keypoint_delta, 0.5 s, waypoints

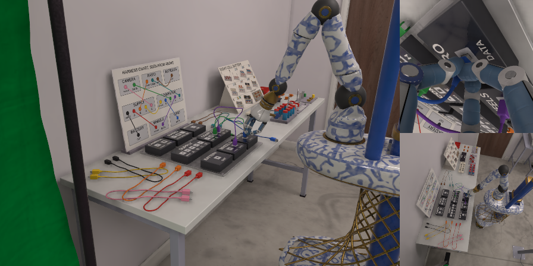R 220 507 1393, -40 89 23, -18 17 -97, 0, tips 0 -11 144, -1 -1 139, -2 10 144. Base. Camera 1375, 0 34 94, 100 0 0

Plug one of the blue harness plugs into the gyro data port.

R498509500501501501501501500t500504498i500501502m503490497 B500500500
